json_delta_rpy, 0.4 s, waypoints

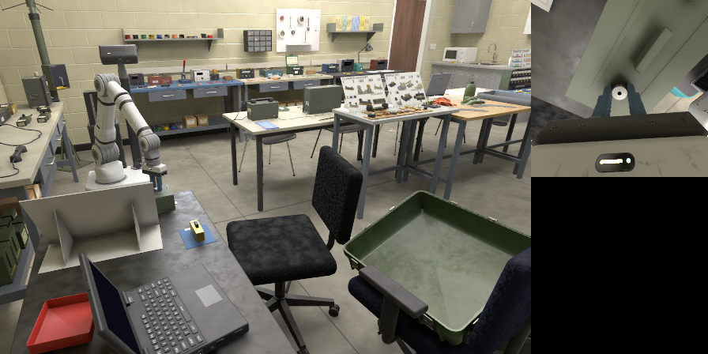R 457 222 789, -1 0 -100, -75 -66 1, 25. Base. Camera 1983 175 1448, -86 34 -39, 37 93 -1

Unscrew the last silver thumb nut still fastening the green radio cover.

{"arm": {"position": {"x": 0.0, "y": -0.4, "z": -1.2}, "rotation": {"roll": 0.0, "pitch": 0.1, "yaw": -0.2}, "grip": 0.33}}
